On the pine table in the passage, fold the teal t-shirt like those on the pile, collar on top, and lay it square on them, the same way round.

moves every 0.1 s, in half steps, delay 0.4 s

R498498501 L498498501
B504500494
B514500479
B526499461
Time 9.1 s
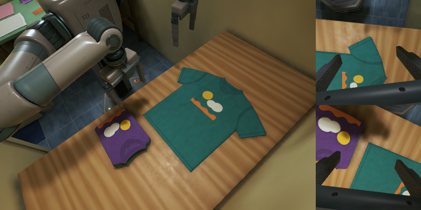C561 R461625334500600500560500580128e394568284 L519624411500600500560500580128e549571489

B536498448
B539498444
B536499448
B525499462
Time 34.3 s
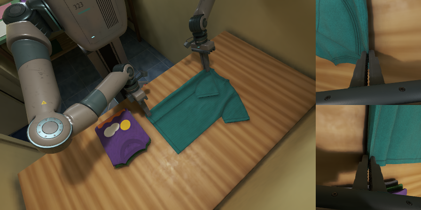C561 R470678333526591467558458430004e415593282 L555678402527591468442542570004e563586498

hold
hold
hold
L498498501
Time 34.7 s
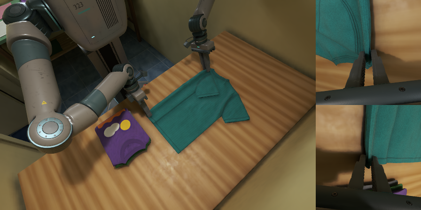C561 R470678333527590467557457430014e415594282 L555678402527591467443542570011e563586498

L498498501500500500503
hold
L498498501500500500497
hold
hold
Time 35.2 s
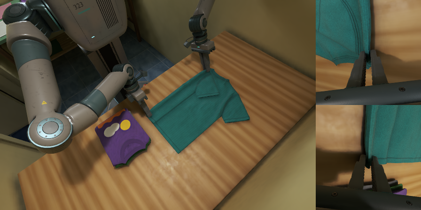C561 R470678333527590467557457430014e415594282 L555678402527591467443542570013e563586498

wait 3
L497498499500500500503
hold
hold
L498496501500500500497
hold
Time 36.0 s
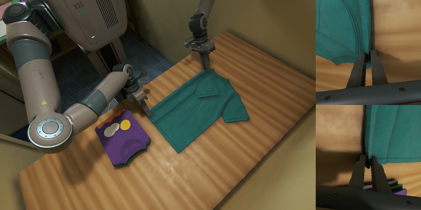C561 R470678333527590467557457430014e415594282 L555678402527591467442542570011e563586498

hold
L496498500499500498496
L496498500499500498509
hold
L498498501
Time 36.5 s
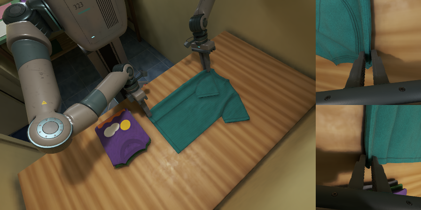C561 R470678333527590467557457430014e415594282 L555678402527591467442542570014e563586498

hold
hold
hold
hold
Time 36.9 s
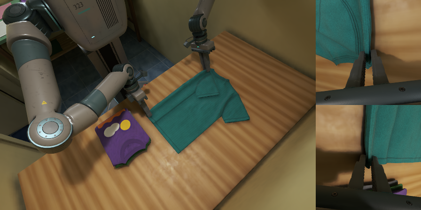C561 R470678333527590467557457430014e415594282 L555678402527590467443543570013e563586498

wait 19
R496496500500500500514 L498496501500500500514
R496494502 L496494502
R495492504503500501503 L495490504503500501517
R491488509504500505500 L490486507504500505500
R486480513510500507504e501474497 L486480513510500507504
R482470519513500509500e499464494 L480470520514500511500
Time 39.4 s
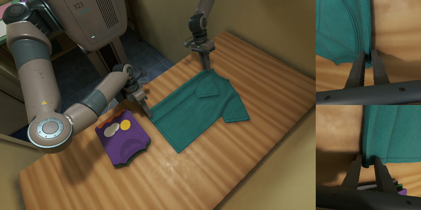C561 R470678333527590467557457430028e415594282 L555678402527590467443543570027e562586498

R479460522517500512504e493460490 L478460523517500512504
R479452522517500514500e490456487 L480450524517500514500
R483440516518500516500 L484440518518500516500
R493430508518500516500 L493428508518500516500
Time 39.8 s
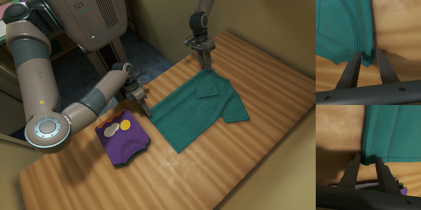C561 R469676334525592470559461429036e415592282 L553676403525592470442539571036e562585499

R500428500517500514503 L498428496517500514500
R506436493513500509500 L501436487513502509500e515472465
R511442486510500507500 L502442479510502508503
R516440482510500507500 L503440472510500507500
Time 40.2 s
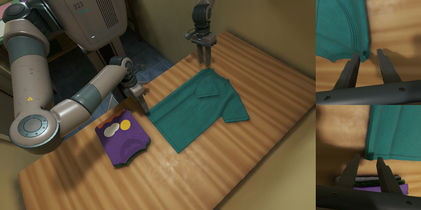C561 R466667337517596480561474425040e414584280 L551667407516596479439526575040e563581499

R521436478510500507500 L507434466510500507500
R527430472510500507500 L510430458510500507500
R531428466508500507503 L513428450510500507500
R536428459508500507500e496450502 L514428443510500507500
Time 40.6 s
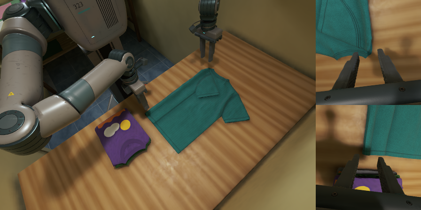C561 R468656336511599487563483424043e411575278 L551656404510599487438517577043e565576495

R541432455508500507500e499454503 L519430436509500505500
R546434451507500506500 L521432431507500506500
R550438446506500504500 L523436426506500504500
R551442444506500504500 L526440422506500504500
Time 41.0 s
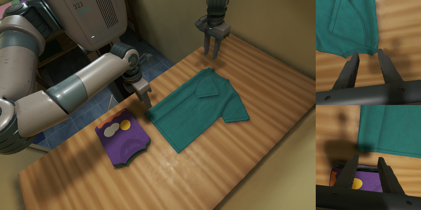C561 R473645331506600492563490423046e409566277 L553645397506600492437509577043e568572486

R554448440 L528448421
R553454438503502503500 L530452421503500503500e503476411
R552460441 L529460423e500478419
R548466445501500502500 L529466428503500501500e498480418
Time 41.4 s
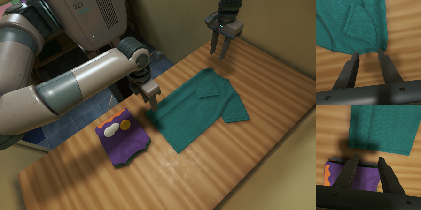C561 R481634323502600497564496423046e409559278 L558634385502600497437504578043e571568473

R544472452 L525472434e496488429
R537478457500500500500 L522478442e495490436
R529486467 L516484458
hold
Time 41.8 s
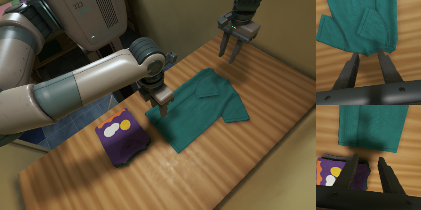C561 R491627312500600500563500422046e412556279 L563626372500600499437500578043e572563458

R504496494
L497496499
hold
hold
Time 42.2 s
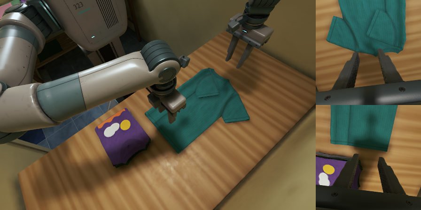C561 R497623305500600500563500422046e415555281 L567623362500600500437499578043e571561448

R501510493 L505508487
R503520488 L513518475
R507530481 L519530460
R508536479 L523536454
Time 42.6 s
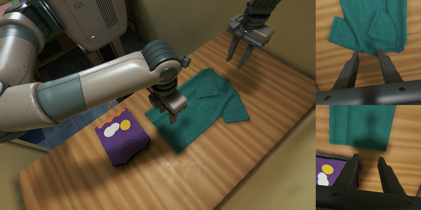C561 R498623305500600500563500422046e416555281 L567623362500600500437500578043e571561447

R509540476 L525540449
R509546476500500500497 L526544446
R511548475 L527548444
R513552475 L529552443
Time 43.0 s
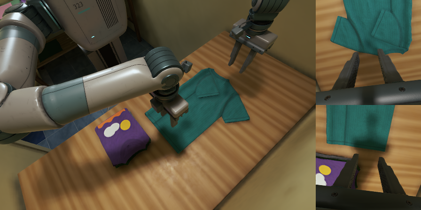C561 R499627303500600500563500422046e416556281 L570626358500600500437500578043e571562443

R513558475 L528556441
R511560475 L529560443
R510564478 L526562446
R509566481 L524566452499500498497
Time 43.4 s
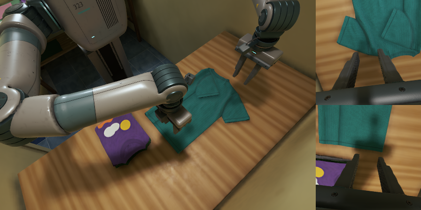C561 R501635299500600500563500422043e417561281 L575635348500600500437499578043e569566434

R508568483 L520568456499500498497
R506570484499500498497 L518572461
R505574487 L517572464
R503576488 L514574467
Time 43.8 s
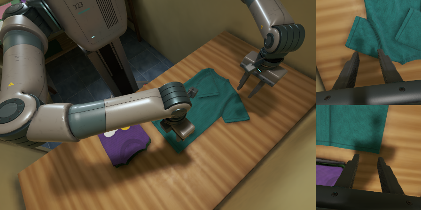C561 R503645294499600500563500422043e419567281 L580645339499600501437499578042e566572424

R502576490 L511572471
R502570490e516536510 L509570476
R500562496e516534510 L508562483
R501554497 L504554489
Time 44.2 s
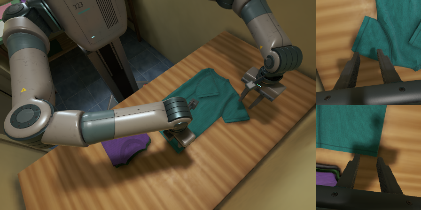C561 R505658292500600500563500422040e421575282 L584658332500600501437499578040e562578414

R498546501 L500544496
R498540501 L499538498
R498532501 L498532501
R498528501 L498528501
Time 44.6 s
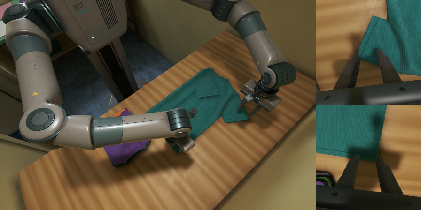C561 R505670290500600500563500422040e422581284 L586670328500600501437499578040e558585407

R498522501 L496524502
R498518501 L498518501
R498514501 L496514502
R498512501 L496510502
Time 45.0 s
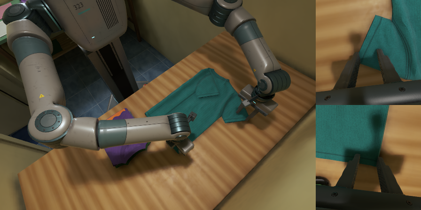C561 R505677290500600500563500422040e423586285 L586677327500600501437500578040e556590405

R498506501500500500497
hold
hold
hold
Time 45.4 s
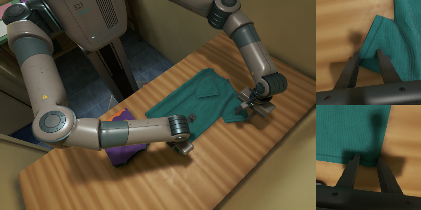C561 R506681290500600500563500422040e424588285 L586681327500600500437500578040e555592404

hold
R496504502499500498494 L495502504500500500492
R495504504499500498490 L494502507500500500490
R494504505 L494502507500500500494
R492504506500500500491 L494502507500500500490
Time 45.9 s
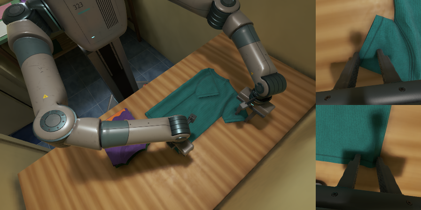C561 R506681290500600500563500422037e424588285 L586681327500600500437500578040e555592404

R492504506 L493502508
R492504506500500500495 L493502510500500500492
R493504508 L493502510
R493504508500500500495 L493502510501500502496
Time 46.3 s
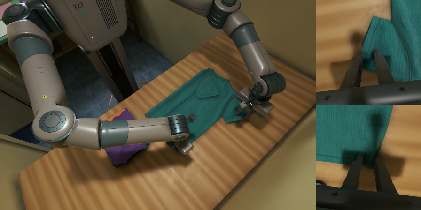C561 R505681290500600500563500422027e424588285 L586681327501600500437500578026e555592405

R493504508 L493502508
R493504508 L493502508501500502495
R491504509 L493502508
R491504509501500502495 L493502510
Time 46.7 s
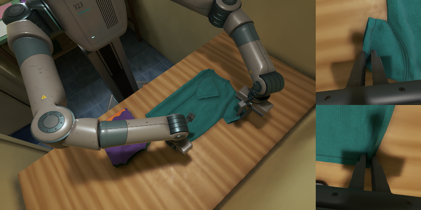C561 R505681291500600500563499422013e423588285 L585681328501600500437501578012e556592406

hold
hold
hold
hold
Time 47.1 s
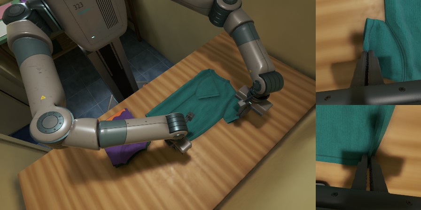C561 R504681292501600499563499422007e422588284 L584681329500600500437500578003e557592407

hold
R495498504 L495488504
R495494504 L494474505
R494490505 L493462508
R495488504 L493456508
R495486504 L492454510
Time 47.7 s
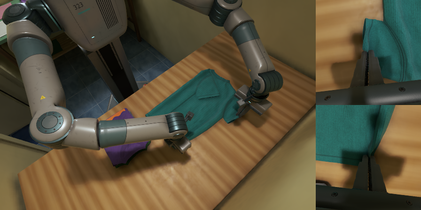C561 R504681292500600500563500422003e422588284 L584681330500600500437500578003e557592408

R497486503 L490452511
R495484504 L487450515e510470513
R495484504 L484448518
R494484505 L480446524
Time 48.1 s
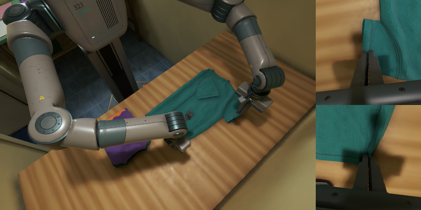C561 R503679293500600500563500423003e422587284 L583675331500600500437500578003e559589410

R494484507 L476448529
R493484508 L473446532
R493484508 L470450536
R489486509499500498500 L466452542500500500500
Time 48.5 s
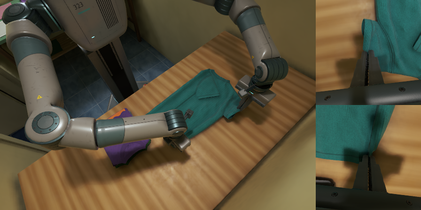C561 R503677293500600500563500423003e421586284 L581667333500600500437500578003e562584414

R490488511498500496500 L463456545499500498500
R488488512493500494500 L459462549496500495500
R489488514490500493500 L456468553492500493500
R489488514486500489500 L453476556487500491500
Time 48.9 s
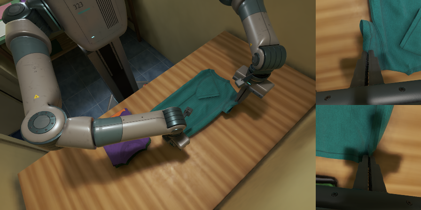C561 R502675294500600500563500422003e421584283 L577658338500600500437500578003e565579421

R489490514484500485500 L452482559483500488500
R487492515481500482500 L450490560480500485500
R486496513478500481500 L449498558477500484500
R486496513476500480500 L451508557477500482500
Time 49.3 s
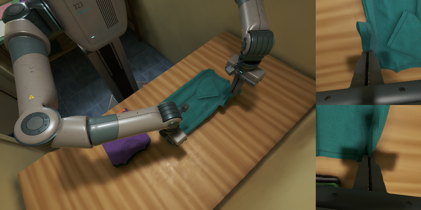C561 R500673296503600496563495423003e418583282 L571652346504600496437505578003e569575432

R487498515476500480500 L453514556477500482500
R487500515474500481500 L456522553476500480500
R487502515476500480500 L457526550476500480500e498524564
R489502514476500480500 L459532545476500480500
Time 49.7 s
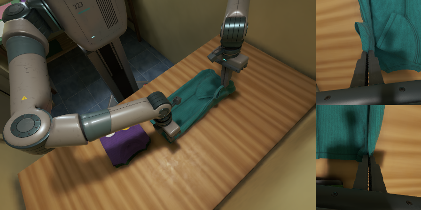C561 R498672298513598484562480424003e414581280 L563651356513598484438521576003e571575447

R488502512476500480500e498516501 L464536541477500482500
R490502511478500481500e502518504 L466540537477500484500
R490504511480500485500 L471540533480500485500
R492506510483500488500 L476542529483500488500
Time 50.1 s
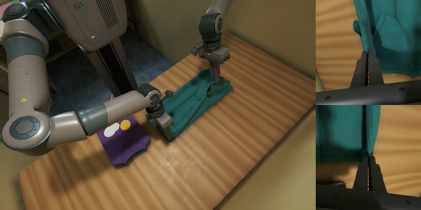C561 R497672301524592470559462428003e412583279 L555655365525592470442538572003e571579461

R491506509486500489500 L478542523486500489500
R492506506489500490500 L482542519489500490500
R492506506491500491500 L483540516490500492500
R492506506493500494500 L488536512493500494500
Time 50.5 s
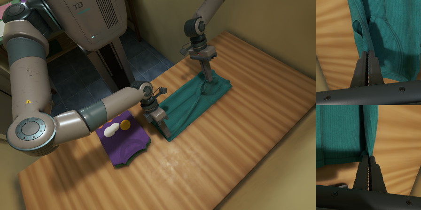C561 R495673303533585459554447434003e411586279 L550662371533585459446553566003e570585469

R494504505494500496500 L489534509494500496500
R495504504 L493530508
R495504504 L494528505
R495502502499500498500 L495518504
